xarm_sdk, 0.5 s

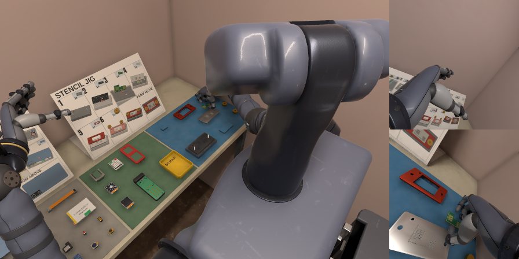R 602 -581 4, 2 0 -100, 100 -5 2, 26, tips 16 19 107, 16 75 107, 6 44 75, -10 40 66, -21 39 59. L 587 74 441, 18 -98 -9, -95 -15 -29, 96, tips 15 12 123, 21 -106 124, 4 -106 125, -13 -107 122, -28 -104 102. Base. Camera -1 225 824, 46 -55 -70, -77 -64 0
right.set_servo_cartesian([602.3, -581.3, 3.5, 179.0, 0.0, 87.3])
right.set_gripper_position(227)
right.move_thumb(16.4, 18.7, 106.7)
right.move_index(16.4, 75.1, 107.3)
right.move_middle(6.0, 43.6, 74.6)
right.move_ring(-10.0, 40.1, 66.5)
right.move_little(-20.9, 39.4, 59.2)
left.set_servo_cartesian([586.9, 74.1, 440.8, -107.1, -72.5, -153.3])
left.set_gripper_position(850)
left.move_thumb(15.0, 12.0, 123.1)
left.move_index(21.1, -105.7, 124.2)
left.move_middle(4.0, -106.2, 125.3)
left.move_ring(-12.6, -106.9, 121.5)
left.move_little(-28.1, -104.4, 102.2)
base.move(0.0, 0.0, 0.0)

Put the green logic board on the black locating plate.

right.set_servo_cartesian([602.6, -581.9, -4.1, 178.8, 0.2, 87.2])
right.set_gripper_position(229)
right.move_thumb(15.8, 17.9, 106.9)
right.move_index(16.5, 75.2, 107.3)
right.move_middle(6.0, 44.3, 74.1)
right.move_ring(-10.1, 40.1, 66.8)
right.move_little(-20.6, 39.4, 59.2)
left.set_servo_cartesian([586.6, 74.1, 441.0, -106.9, -72.5, -153.4])
